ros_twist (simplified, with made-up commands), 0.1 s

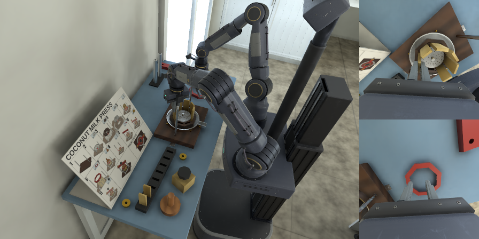R 368 -356 69, 0 0 -100, -39 -92 0, 34. L 442 -49 129, -1 0 -100, -79 -61 0, 7. Base. Camera 303 865 1005, 9 -69 -72, -98 -19 7

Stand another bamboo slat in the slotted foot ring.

right_twist: {linear: {x: 0.000, y: 0.000, z: 0.000}, angular: {x: 0.00, y: 0.00, z: 0.00}}
right_gripper: {position: 0.034}
left_twist: {linear: {x: -0.002, y: -0.001, z: -0.020}, angular: {x: 0.00, y: 0.00, z: 0.00}}
left_gripper: {position: 0.000}
cmd_vel: {linear: {x: 0.000, y: 0.000}, angular: {z: 0.00}}
